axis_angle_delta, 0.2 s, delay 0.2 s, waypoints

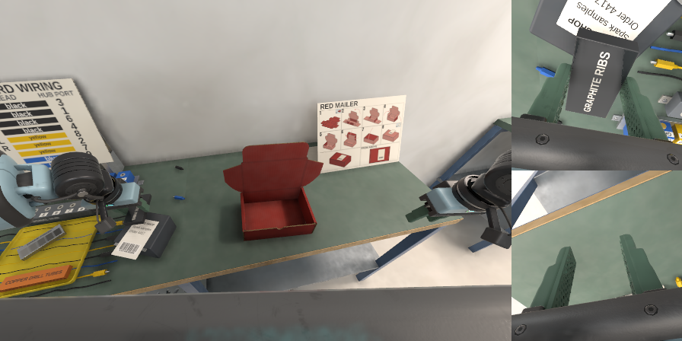R 336 -436 177, 21 1 -98, -1 100 1, 45. L 405 347 134, 26 5 -96, -16 99 1, 49. Base. Head -1 45. Camera 103 -2 589, 71 -2 -71, -2 -100 0

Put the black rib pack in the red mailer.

right position: 0.1 0.0 0.0
left position: 0.3 -6.5 0.0; rotation: -0.17 0.00 0.99 1.7; gripper: 3.9
base: 0.0 0.1 0.0
head: -0.1 0.0
